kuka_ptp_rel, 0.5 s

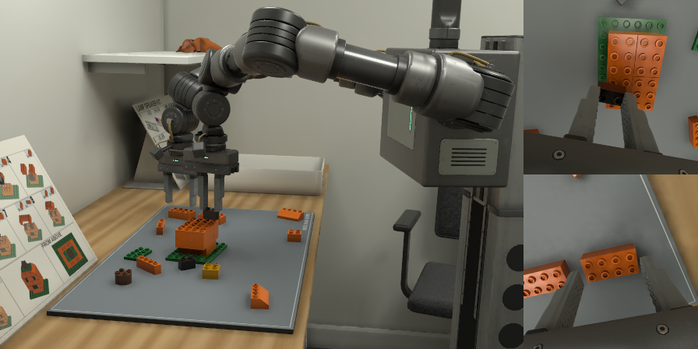R joints 102 17 -126 71 -62 21 -96, 631 -233 839, 0 0 -100, 88 -47 0, 61. L joints 106 3 -111 83 -72 18 51, 550 50 899, -1 0 -100, 87 -48 0, 24. Torso joints 665. Base. Camera 533 1391 1242, -7 -98 -20, -100 6 2

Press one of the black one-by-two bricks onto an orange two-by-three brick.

R: PTP_REL {A1 -0.07, A2 -0.02, A3 -0.03, A4 -0.08, A5 0.05, A6 0.00, A7 -0.03}
L: PTP_REL {A1 0.64, A2 -5.37, A3 -4.87, A4 -9.64, A5 2.49, A6 5.28, A7 4.93}
L: GRIP(0.2)
